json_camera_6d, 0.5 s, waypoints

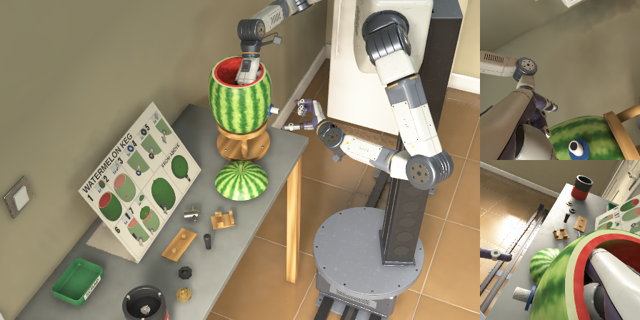R 66 -201 2130, 35 72 59, -48 68 -55, 0, tips 6 37 123, 18 51 125, 6 45 63, -10 43 56, -21 42 51. L 170 -150 2123, -88 -13 45, -39 75 -53, 70, tips 15 12 123, 15 -103 125, 6 -43 75, -10 -40 66, -21 -39 59. Base. Camera 1593, -5 -71 -70
{"right": {"position": [0.066, -0.201, 2.130], "rotation": [0.803, 0.098, -0.588, -0.484, 0.682, -0.548], "gripper": 0.000, "thumb": [0.006, 0.037, 0.123], "index": [0.018, 0.051, 0.125], "middle": [0.006, 0.045, 0.063], "ring": [-0.010, 0.043, 0.056], "little": [-0.021, 0.042, 0.051]}, "left": {"position": [0.170, -0.150, 2.123], "rotation": [0.271, 0.644, 0.715, -0.389, 0.753, -0.531], "gripper": 0.070, "thumb": [0.015, 0.012, 0.123], "index": [0.015, -0.103, 0.125], "middle": [0.006, -0.043, 0.075], "ring": [-0.010, -0.040, 0.066], "little": [-0.021, -0.039, 0.059]}, "base": [0.000, 0.000, 0.000]}

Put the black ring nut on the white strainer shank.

{"right": {"position": [0.066, -0.201, 2.130], "rotation": [0.805, 0.099, -0.584, -0.482, 0.682, -0.550], "gripper": 0.000, "thumb": [0.010, 0.055, 0.117], "index": [0.020, 0.035, 0.118], "middle": [0.006, 0.044, 0.063], "ring": [-0.010, 0.043, 0.056], "little": [-0.021, 0.042, 0.051]}, "left": {"position": [0.158, -0.082, 2.084], "rotation": [0.493, 0.483, 0.724, -0.110, 0.860, -0.498], "gripper": 0.034, "thumb": [0.015, -0.016, 0.124], "index": [0.015, -0.080, 0.126], "middle": [0.006, -0.044, 0.075], "ring": [-0.010, -0.040, 0.065], "little": [-0.021, -0.039, 0.059]}, "base": [0.000, 0.000, 0.000]}
